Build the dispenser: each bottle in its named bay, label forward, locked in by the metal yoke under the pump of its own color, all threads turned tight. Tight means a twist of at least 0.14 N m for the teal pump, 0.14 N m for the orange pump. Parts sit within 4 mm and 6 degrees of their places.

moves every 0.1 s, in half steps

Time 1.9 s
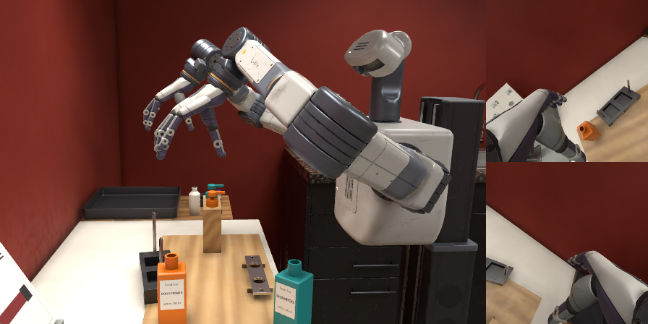C512 R446536561500600500400500491096t515488623i521606624m504606625r487607622l472604602e508530625 L472537470500600500600500509096t515512623i521394624m504394625r487393622l472396602e527516400

hold
B500496494
B500484479
B500470460
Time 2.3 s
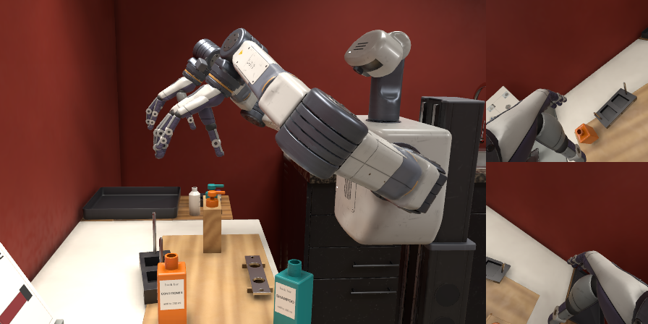C512 R447536564500600501400500493096t515488623i521606624m504606625r487607622l472604602e510530629 L471537474500600501600500507096t515512623i521394624m504394625r487393622l472396602e524516403

B501459446
B503457443
B504461449
B503473463
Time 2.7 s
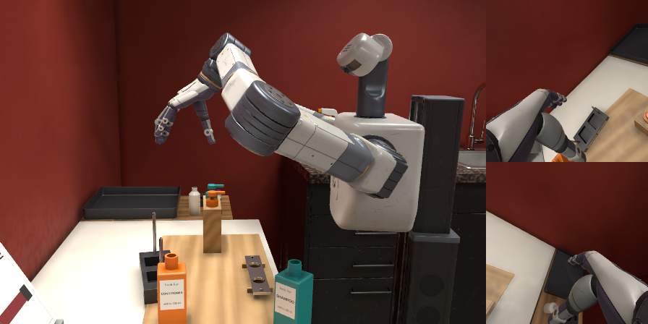C512 R455537606500600499400500509096t515488623i521606624m504606625r487607622l472604602e526530657 L464537513500600499600500491096t515512623i521394624m504394625r487393622l472396602e506516432

B502488482
hold
hold
hold
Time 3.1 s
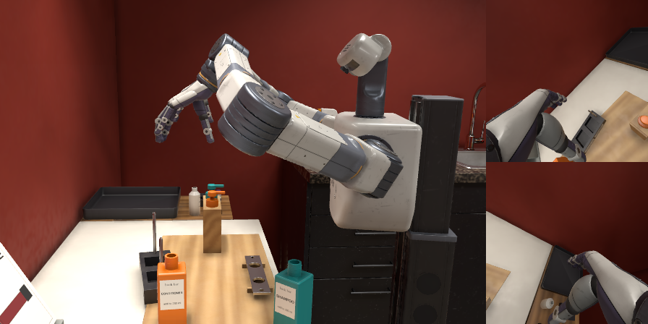C512 R457536611500600500401500512096t515488623i521606624m504606625r487607622l472604602e530530662 L463537517500600500599500488096t515512623i521394624m504394625r487393622l472396602e502516438

hold
hold
hold
hold
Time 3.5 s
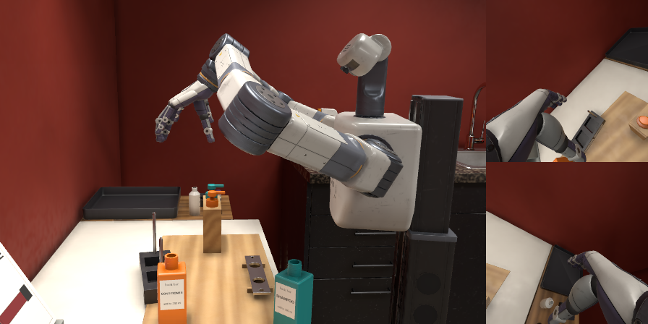C512 R457536612500600500401500512096t515488623i521606624m504606625r487607622l472604602e530530662 L463537518500600500599500488096t515512623i521394624m504394625r487393622l472396602e502516437

hold
hold
hold
hold
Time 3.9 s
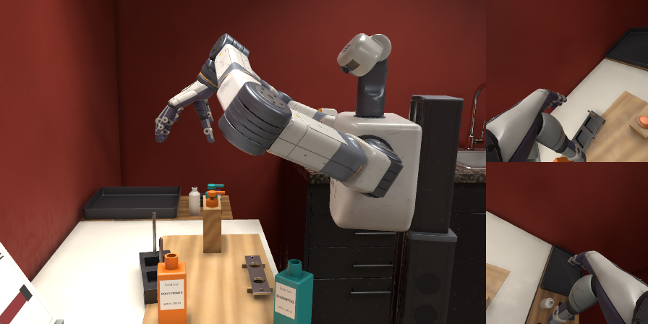C512 R457536612500600500401500512096t515488623i521606624m504606625r487607622l472604602e530530662 L463537518500600500599500488096t515512623i521394624m504394625r487393622l472396602e502516437

Lr500502500
Li501500500m501500500r500520501l501508504
Li502500500r501552487l503537506
Li502500500m502500500r502563458l507561486
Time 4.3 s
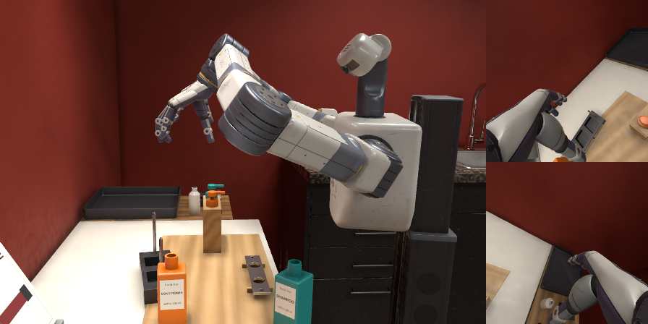C512 R457536612500600500401500512096t515488623i521606624m504606625r487607622l472604602e530530662 L463537518500600500599500488096t515512623i522395624m505394625r488417622l473408608e502516437

Lr502543447l506555457
Lr502515460l505527453
Lr501501486
Lr500500498l500499493
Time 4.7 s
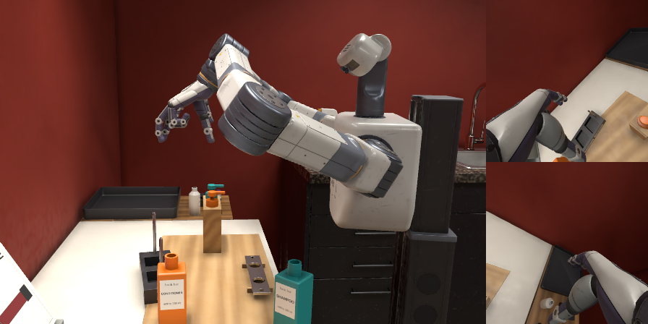C512 R457536612500600500401500512096t515488623i521606624m504606625r487607622l472604602e530530662 L463537518500600500599500488096t515512623i523394624m506394625r490460569l479461562e502516437

L500502500t500499500i501501500m500501500r500500498l500500498
L496512496500498500500r500499497l500500498
L490526488500494500500l500500498
L479554479500486500500r500500498
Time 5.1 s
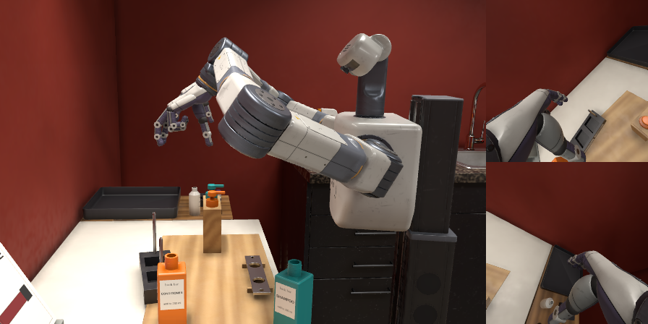C512 R457536612500600500401500512096t515488623i521606624m504606625r487607622l472604602e530530662 L462540517500600500600500491096t515511623i524396624m506395625r490459567l479461560e502517437

L469580467500480500500
L461604459500476500500
L455616453500474500500e503552472
L455620453500472500500e503550476
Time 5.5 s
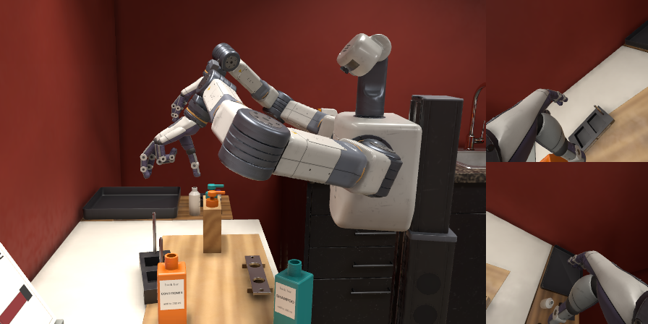C512 R457536612500600500401500512096t515488623i521606624m504606625r487607622l472604602e530530662 L455560509500600500600500507096t515511623i524395624m506395625r490460566l479461560e502526432

L457618453500470500500e502548482
L465604461500472500500
L473584471498476500500
L484556482498484500500
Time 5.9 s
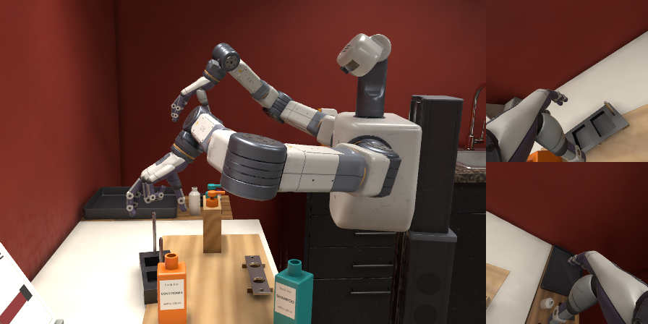C512 R457536612500600500401500512096t515488623i521606624m504606625r487607622l472604602e530530662 L449577503501600500597499522096t515511623i524395624m506395625r490460566l479461560e502534430

L492532492500490502500
L498512498500494502500
hold
hold
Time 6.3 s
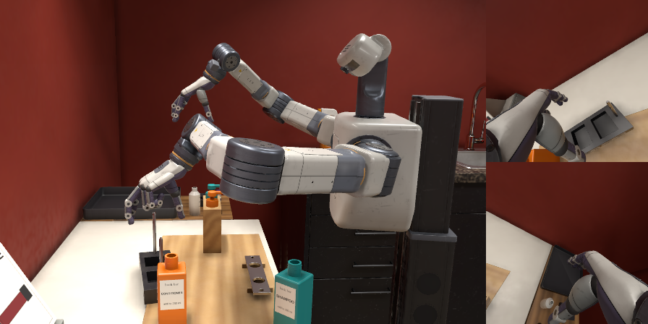C512 R457536612500600500401500512096t515488623i521606624m504606625r487607622l472604602e530530662 L448581501500600500596500527096t515511623i524395624m506395625r490460566l479461560e501536430

hold
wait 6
L500508500
L500520500
L502546500
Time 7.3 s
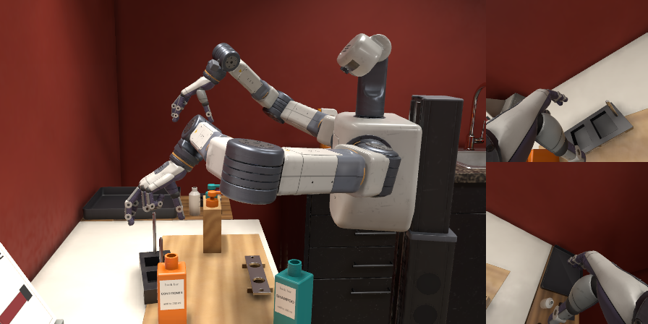C512 R457536612500600500401500512096t515488623i521606624m504606625r487607622l472604602e530530662 L448582502500600499596500527096t515511623i524395624m506395625r490460566l479461560e501537430

L500566500
L500590500e496532500
L500600500
L502602500
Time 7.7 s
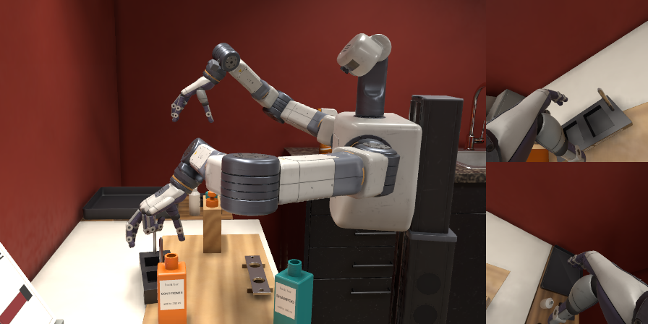C512 R457536612500600500401500512096t515488623i521606624m504606625r487607622l472604602e530530662 L448598502500600499596500527096t515511623i524395624m506395625r490460566l479461560e501543430

L502594500
L500580500
L498560500
L500542500e498512502
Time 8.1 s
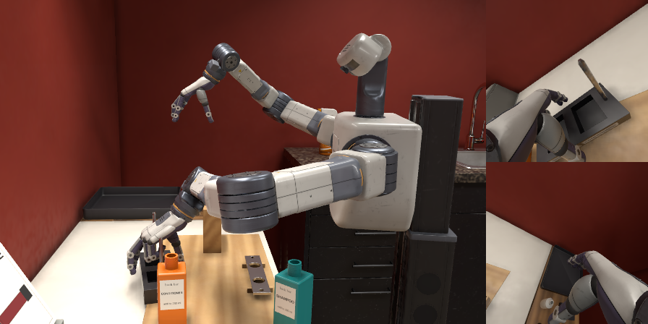C512 R457536612500600500401500512096t515488623i521606624m504606625r487607622l472604602e530530662 L448614502500600499596500527096t515511623i524395624m506395625r490460566l479461560e500551431

L500526500
hold
hold
hold
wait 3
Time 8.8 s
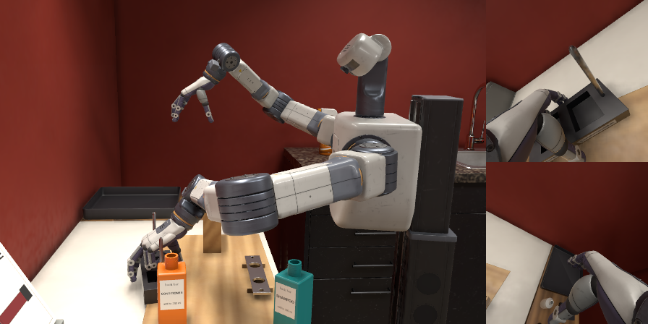C512 R457536612500600500401500512096t515488623i521606624m504606625r487607622l472604602e530530662 L448617502500600500596500527096t515511623i524395624m506395625r490460566l479461560e500551431

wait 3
Lt500495501i500504501m500504500
Lt500490501i500509501m500505500
L500500498t500491501m500505500
Lt500493500i500506500m500505500
Lt500494500i500505500m500505500
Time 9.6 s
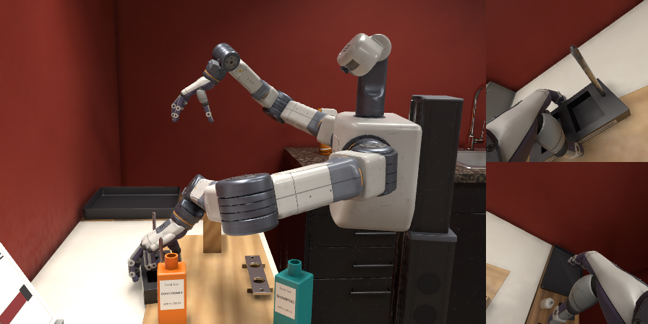C512 R457536612500600500401500512096t515488623i521606624m504606625r487607622l472604602e530530662 L448617501500600499596500527083t515501624i524405625m506400625r490460566l479461560e500551431

Lt500494500i500505500m500505500
Lt500499500i500506500m500505500
Li500501500m500505500
Lm500505500
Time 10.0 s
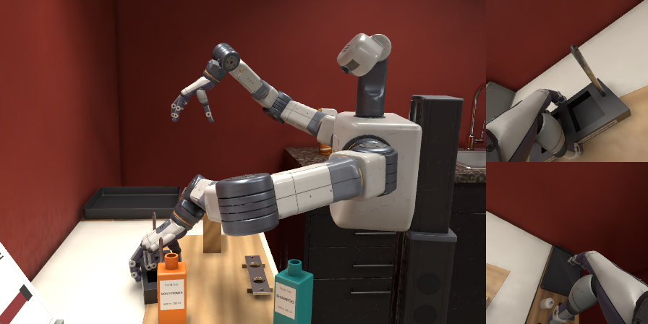C512 R457536612500600500401500512096t515488623i521606624m504606625r487607622l472604602e530530662 L448617501500600499596500527078t515501624i524408625m506407625r490460566l479461560e500551431

Lm500505500
Lt500494501i499503500m500501500
Lt500480501i499510501m500507500r500500498l500499498
Lt501467498i499515500m500513498r500500497l501500497
Lt502462496i499518500m500517498r500500497l501499497
Lr500500497l501499497
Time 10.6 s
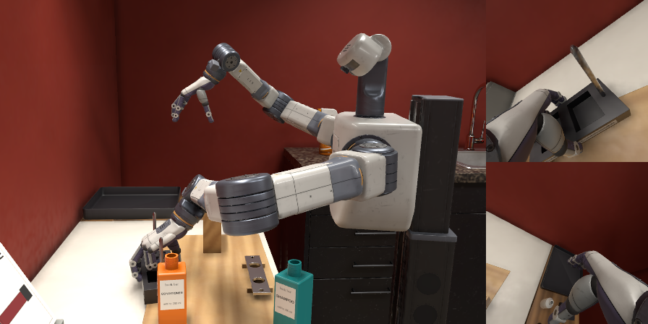C512 R457536612500600500401500512096t515488623i521606624m504606625r487607622l472604602e530530662 L448617501500600500596500527074t515498624i524409625m506409625r490460563l479461557e500551431

Li499519500m500517498r500500497
Lr500500497l500500498
Lr500500497l500500498
hold
Lr500499497l500499498
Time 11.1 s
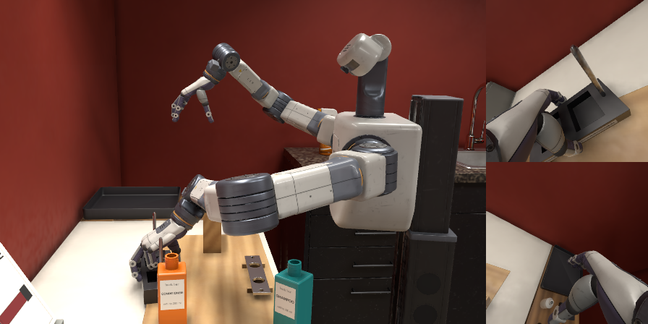C512 R457536612500600500401500512096t515488623i521606624m504606625r487607622l472604602e530530662 L448617501500600500596500527074t515498625i524409626m506409625r490460559l479460554e500551431

hold
hold
Lr500499499l500499498
L500498500
L500494500
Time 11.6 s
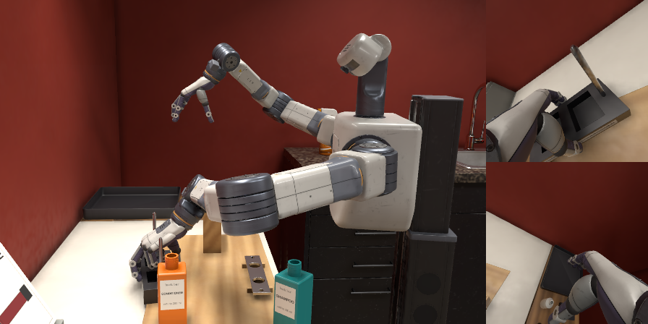C512 R457536612500600500401500512096t515488623i521606624m504606625r487607622l472604602e530530662 L448617501500600500596500527074t515498625i524409626m506409625r490459557l478458551e500551431

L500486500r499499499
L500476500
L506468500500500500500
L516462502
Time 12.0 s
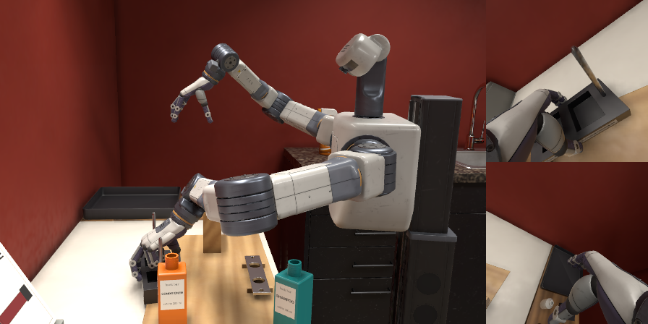C512 R456536612500600500401500512096t515488623i521606624m504606625r487607622l472604602e530530662 L448616501501600499596499527074t516497625i524409626m507408626r490458556l478458551e500551431

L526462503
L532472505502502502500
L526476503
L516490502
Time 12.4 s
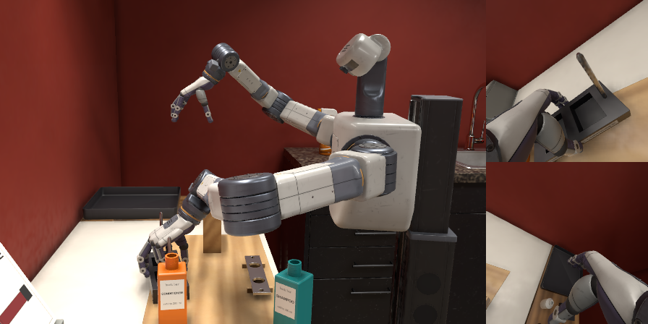C512 R456536612500600500401500512096t515488623i521606624m504606625r487607622l472604602e530530662 L453614501501600500596499527074t516498625i524409626m506409626r490458556l478458551e501550429

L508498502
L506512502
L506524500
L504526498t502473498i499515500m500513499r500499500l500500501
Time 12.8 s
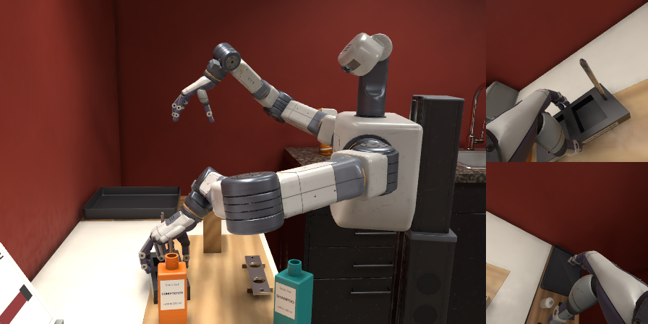C512 R457536612500600500401500512096t515488623i521606624m504606625r487607622l472604602e530529662 L453612502499600500596501527072t515496625i524409626m506409625r490458556l478458551e501550429

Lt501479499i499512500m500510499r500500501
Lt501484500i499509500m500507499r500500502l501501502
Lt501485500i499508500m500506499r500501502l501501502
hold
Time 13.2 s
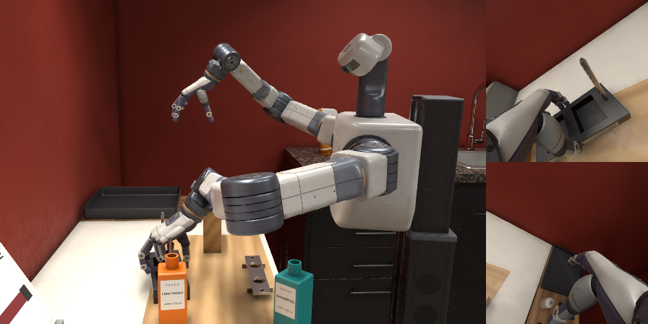C512 R457536612500600500401500512096t515488623i521606624m504606625r487607622l472604602e530530662 L453612502499600501596501527074t515498624i524409625m506408625r490458558l478459552e502550429

Lt502482500i499509500m500508500r500501501l500501502
L506536498t501489500i500506500m500505500l500500501
Lt500498500i500501500m500501500r500500499l500500499
L506532496t500502500i500498500m500498500r500499499
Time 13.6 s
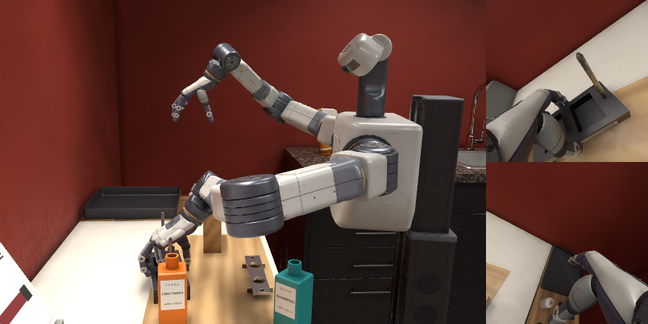C512 R457536612500600500401500512096t515488623i521606624m504606625r487607622l472604602e530530662 L453614502499600501596501527076t515499624i524408625m506407625r490459559l478459553e501551429

L504518496t500504500i500497500m500497500
L504506498t500508500i500493500m500493500r500500501l501500501
L504494500t500512499i500488499m500488500r500500503l501502503e498490502
L504478500t500509499r500500504l501501505e500480498
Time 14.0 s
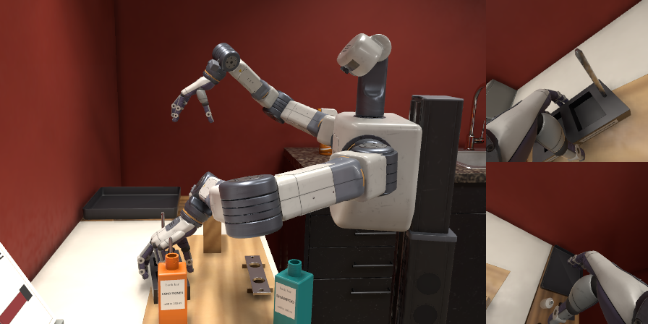C512 R457536612500600500401500512096t515488623i521606624m504606625r487607622l472604602e530530662 L454615502500600500596500527096t515510623i524397624m507398625r490458560l479461554e501551429

L502458500i500496500r500500504l500501504
L500444498m500499500r500500502l500500503
L500450500r500500502
L502466500t500499500r500500502l500500502
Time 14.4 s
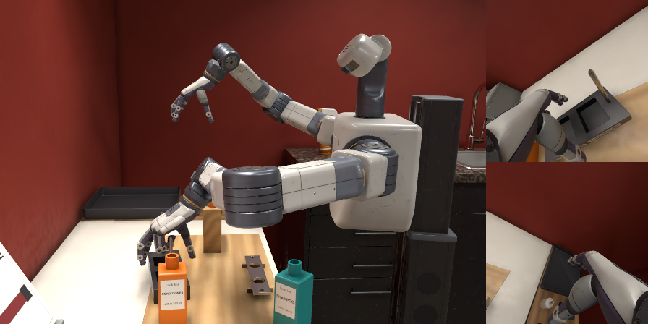C512 R457536612500600500401500512096t515488623i521606624m504606625r487607622l472604602e530530662 L454606502500600500596500527096t515512623i524395625m507395625r490458564l478461558e502547429

hold
Lr500501501
Lr500501501
hold
L500500500r500501501
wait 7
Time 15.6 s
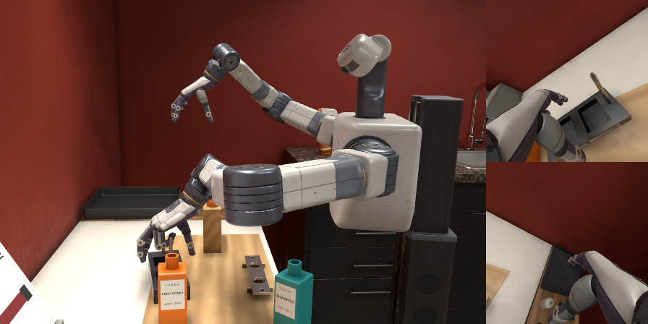C512 R457536612500600500401500512096t515488623i521606624m504606625r487607622l472604602e530530662 L454604502500600500596500527096t515511623i524395625m507395625r490460566l478461559e502546428

L500488500t500493502i500504501m500506501
L500472500500502500500t500483502i500512501m500513501
L500444500500512502500t500484501i500512500m500513500
L500420500500526502500t500489500i500510500m500511500
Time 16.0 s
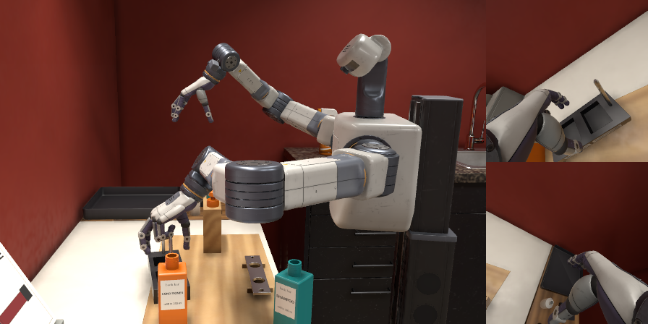C512 R457536612500600500401500512096t515488623i521606624m504606625r487607622l472604602e530530662 L454598502500600500598500522072t515495625i524408626m506407625r490460566l478461559e503544428

L500396498500546500500t500491499i500510499m500512499e537454465
L502386494500564500500t500494500i500511500m500511500
L503396478500576500500t500494500i500504500m500505500
L509422456500582500500t500499500
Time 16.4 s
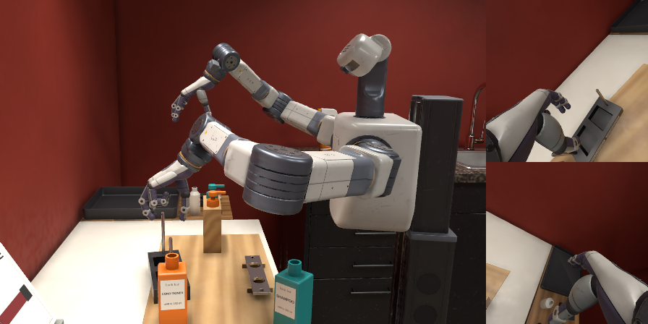C512 R457536612500600500401500512096t515488623i521606624m504606625r487607622l472604602e530530662 L454580500500600500599500487056t515489625i524418625m506418625r490460566l478461559e511537420

L516458426500584500500t500492500i500503500m500503500r500500499l501500499
L521486401502584500500t500499500i500503500m500502500r500499500l501500500
L523506385502582500500t500491499i499505499m500505499r500500499l501500499
L525514381500582500500t500502500i500501500m499500500r500500501l500500501
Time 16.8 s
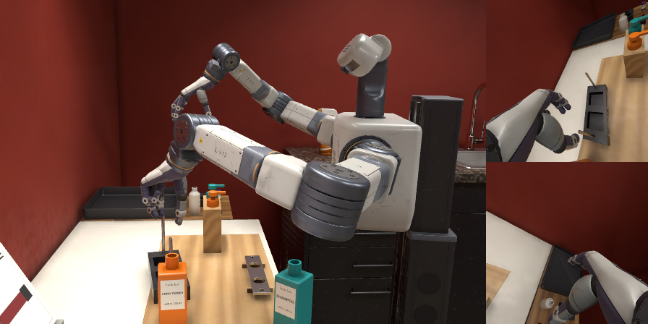C512 R457536612500600500401500512096t515488623i521606624m504606625r487607622l472604602e530530662 L458575481500600500574500432046t515483624i523421625m506421625r490460566l479461559e530542407

L525518383500582500500m500499500
L525520387500584500500
L521520403502580502500
L516522428502570502500
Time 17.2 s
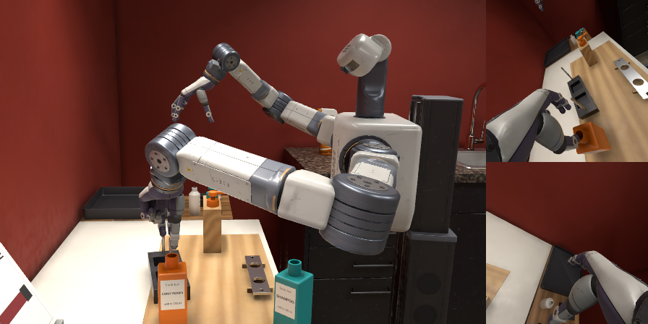C512 R457536612500600500401500512096t515488623i521606624m504606625r487607622l472604602e530530662 L463578460499600501530501405051t515486625i524420626m506419625r490460566l479461560e539545403

L509518458500554500500
L503514480498536500500e484494508
L502508496498518500500
hold
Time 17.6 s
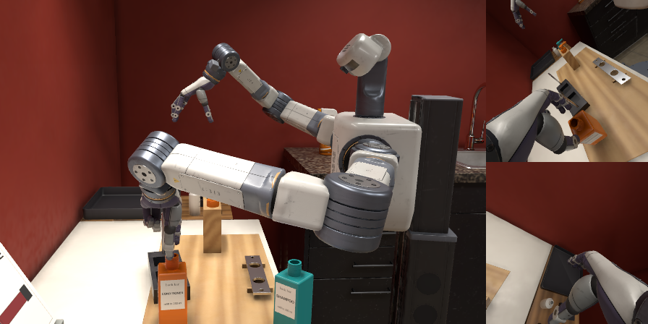C512 R457536612500600500401500512096t515488623i521606624m504606625r487607622l472604602e530530662 L463581457499600501509501400051t515486625i524420626m506419625r490460566l479461560e537545404

hold
hold
hold
L498508500t500495500i500505500m500505500
L500518500498500500500
